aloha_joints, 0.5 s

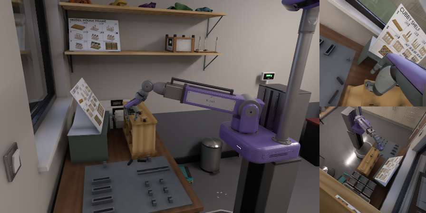R joints 27 98 78 3 -64 -8, 642 -271 280, -6 0 -100, 94 -34 -6, 10, tips 15 27 122, 15 68 123, 6 36 86, -8 31 78, -18 32 70. Torso joints 710. Base. Camera 821 924 757, -27 -91 -31, -96 28 3
[0.465, 1.710, 0.078, 0.058, -1.122, -0.134, 0.11, 0.015, 0.027, 0.122, 0.015, 0.068, 0.123, 0.006, 0.036, 0.086, -0.008, 0.031, 0.078, -0.018, 0.032, 0.070, 0.710, 0.000, 0.000, 0.000]

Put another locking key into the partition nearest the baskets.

[0.304, 1.534, 0.075, -0.172, -0.940, 0.248, 0.11, 0.016, 0.027, 0.122, 0.015, 0.068, 0.123, 0.006, 0.037, 0.087, -0.008, 0.031, 0.078, -0.018, 0.032, 0.071, 0.710, 0.000, 0.000, 0.000]
